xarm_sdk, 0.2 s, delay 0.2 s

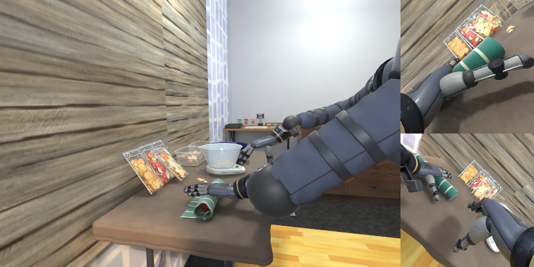R 491 -287 86, 22 10 -97, 89 40 24, 96, tips 15 -12 123, 21 105 124, 4 106 125, -12 107 122, -27 101 104. L 594 -56 -22, 47 1 -88, -88 1 -47, 96, tips 122 -1 34, 26 -144 96, 4 -153 102, -18 -145 98, -40 -122 86. Camera 256 674 337, 45 -89 -12, -90 -44 -3
right.set_servo_cartesian([490.8, -287.3, 85.5, 166.0, -0.1, 114.1])
right.set_gripper_position(850)
right.move_thumb(15.1, -12.4, 123.0)
right.move_index(20.7, 105.3, 124.3)
right.move_middle(3.6, 106.1, 125.3)
right.move_ring(-12.2, 106.5, 121.9)
right.move_little(-27.1, 101.2, 103.9)
left.set_servo_cartesian([594.0, -55.9, -21.8, -151.7, 0.9, -90.0])
left.set_gripper_position(850)
left.move_thumb(122.0, -1.0, 33.7)
left.move_index(26.5, -144.1, 96.3)
left.move_middle(4.2, -153.3, 101.9)
left.move_ring(-18.1, -145.2, 97.6)
left.move_little(-39.6, -122.3, 86.3)

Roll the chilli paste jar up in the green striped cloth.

right.set_servo_cartesian([491.8, -287.3, 85.3, 166.0, -0.1, 114.1])
right.move_thumb(15.1, -12.8, 122.6)
right.move_index(20.7, 106.0, 124.1)
right.move_middle(3.5, 106.3, 125.3)
right.move_little(-27.8, 104.1, 102.1)
left.set_servo_cartesian([611.8, -52.2, -7.9, -152.0, 0.0, -90.0])
left.move_thumb(122.1, -0.2, 33.2)
left.move_index(26.5, -143.5, 97.0)
left.move_middle(4.4, -153.8, 101.5)
left.move_ring(-18.1, -145.2, 97.7)
left.move_little(-39.8, -122.0, 86.3)
